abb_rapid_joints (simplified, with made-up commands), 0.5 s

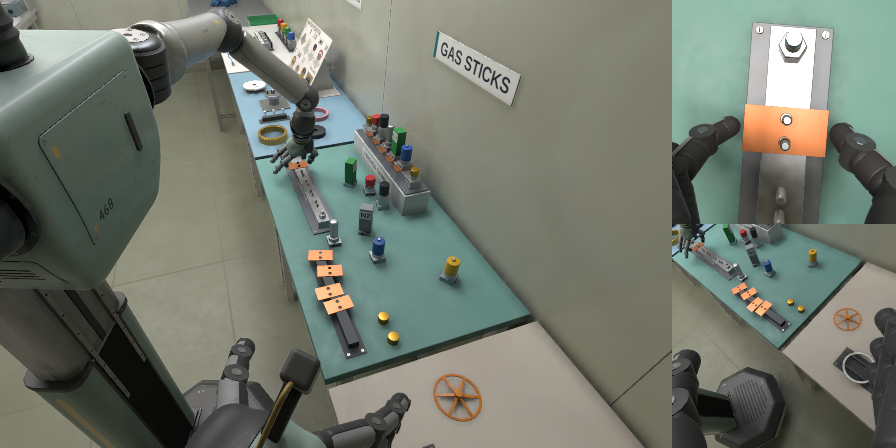R joints -15 79 42 125 -69 39 166, 422 -272 462, 25 77 -58, 91 -39 -13, 126, tips 0 -75 145, 23 74 147, 0 74 147, -23 74 147. L joints 81 84 -127 79 -54 -17 -70, 269 742 50, -18 40 -90, 94 35 -3, 69, tips 0 45 145, 23 -87 140, 0 -41 147, -23 -87 140. Torso joints 896. Base. Camera 450 -425 798, -3 75 -67, 100 4 0
T_ROB_R: MoveAbsJ [-14.8,79.4,42.3,125.4,-69.0,38.6,166.1], v10, fine, tool0;
T_ROB_R: g_MoveTo 126.1;
T_ROB_R: Set_thumb [0.0,-75.3,145.1];
T_ROB_R: Set_index [23.0,73.6,146.7];
T_ROB_R: Set_middle [0.0,73.6,146.7];
T_ROB_R: Set_ring [-23.0,73.6,146.7];
T_ROB_L: MoveAbsJ [80.7,83.8,-126.9,79.0,-54.2,-17.2,-70.3], v10, fine, tool0;
T_ROB_L: g_MoveTo 68.5;
T_ROB_L: Set_thumb [0.0,44.8,145.1];
T_ROB_L: Set_index [23.0,-87.2,140.0];
T_ROB_L: Set_middle [0.0,-41.4,146.8];
T_ROB_L: Set_ring [-23.0,-87.2,140.0];
Set_torso [895.9];
Set_base [0.0,0.0,0.0];

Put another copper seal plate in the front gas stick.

T_ROB_R: MoveAbsJ [-14.9,79.7,42.0,125.2,-68.8,38.6,166.1], v10, fine, tool0;
T_ROB_L: MoveAbsJ [85.1,85.3,-120.0,95.2,-70.6,-24.8,-56.4], v200, fine, tool0;
T_ROB_L: g_MoveTo 77.9;
T_ROB_L: Set_thumb [0.0,48.3,145.1];
T_ROB_L: Set_index [23.0,-101.6,130.2];
T_ROB_L: Set_middle [0.0,-46.8,146.8];
T_ROB_L: Set_ring [-23.0,-101.5,129.8];
